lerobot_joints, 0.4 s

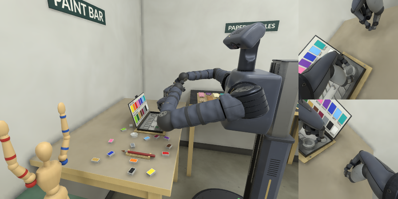R joints 100 81 -102 122 69 -53 35, 495 -313 66, 5 2 -100, 97 25 5, 0, tips 14 37 123, 19 48 125, 6 44 68, -10 41 61, -21 40 55. L joints 67 2 -74 101 32 -91 63, 482 -141 34, 4 -2 -100, -92 40 -5, 20, tips 14 -23 124, 15 -70 125, 7 -44 65, -10 -43 57, -22 -41 52. Torso joints 618. Camera 226 866 433, 33 -90 -28, -94 -34 -1
{"right_j1.pos": 100.4, "right_j2.pos": 80.6, "right_j3.pos": -101.7, "right_j4.pos": 122.5, "right_j5.pos": 69.1, "right_j6.pos": -53.0, "right_j7.pos": 34.9, "right_grip.pos": 0, "right_thumb_x.pos": 14.5, "right_thumb_y.pos": 36.9, "right_thumb_z.pos": 123.3, "right_index_x.pos": 18.7, "right_index_y.pos": 48.0, "right_index_z.pos": 124.6, "right_middle_x.pos": 6.1, "right_middle_y.pos": 43.9, "right_middle_z.pos": 68.3, "right_ring_x.pos": -9.6, "right_ring_y.pos": 41.3, "right_ring_z.pos": 60.9, "right_little_x.pos": -21.4, "right_little_y.pos": 40.2, "right_little_z.pos": 55.3, "left_j1.pos": 67.0, "left_j2.pos": 1.8, "left_j3.pos": -74.0, "left_j4.pos": 100.7, "left_j5.pos": 32.5, "left_j6.pos": -91.0, "left_j7.pos": 62.5, "left_grip.pos": 20, "left_thumb_x.pos": 14.3, "left_thumb_y.pos": -22.6, "left_thumb_z.pos": 124.0, "left_index_x.pos": 14.6, "left_index_y.pos": -70.1, "left_index_z.pos": 125.5, "left_middle_x.pos": 6.6, "left_middle_y.pos": -44.1, "left_middle_z.pos": 64.9, "left_ring_x.pos": -10.4, "left_ring_y.pos": -42.5, "left_ring_z.pos": 57.1, "left_little_x.pos": -21.8, "left_little_y.pos": -41.5, "left_little_z.pos": 51.9, "t1.pos": 617.8}

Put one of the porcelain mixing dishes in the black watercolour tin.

{"right_j1.pos": 100.4, "right_j2.pos": 80.6, "right_j3.pos": -101.7, "right_j4.pos": 122.5, "right_j5.pos": 69.1, "right_j6.pos": -53.0, "right_j7.pos": 34.9, "right_grip.pos": 0, "right_thumb_x.pos": 14.6, "right_thumb_y.pos": 40.1, "right_thumb_z.pos": 121.8, "right_index_x.pos": 18.3, "right_index_y.pos": 50.1, "right_index_z.pos": 124.6, "right_middle_x.pos": 6.1, "right_middle_y.pos": 43.9, "right_middle_z.pos": 68.2, "right_ring_x.pos": -9.7, "right_ring_y.pos": 41.5, "right_ring_z.pos": 60.8, "right_little_x.pos": -21.3, "right_little_y.pos": 40.2, "right_little_z.pos": 55.4, "left_j1.pos": 66.6, "left_j2.pos": 1.9, "left_j3.pos": -74.3, "left_j4.pos": 100.7, "left_j5.pos": 32.1, "left_j6.pos": -90.7, "left_j7.pos": 62.6, "left_grip.pos": 5, "left_thumb_x.pos": 14.5, "left_thumb_y.pos": -29.6, "left_thumb_z.pos": 122.7, "left_index_x.pos": 15.5, "left_index_y.pos": -63.1, "left_index_z.pos": 124.3, "left_middle_x.pos": 6.6, "left_middle_y.pos": -44.1, "left_middle_z.pos": 65.7, "left_ring_x.pos": -10.6, "left_ring_y.pos": -42.8, "left_ring_z.pos": 57.1, "left_little_x.pos": -21.4, "left_little_y.pos": -41.5, "left_little_z.pos": 51.8, "t1.pos": 617.7}
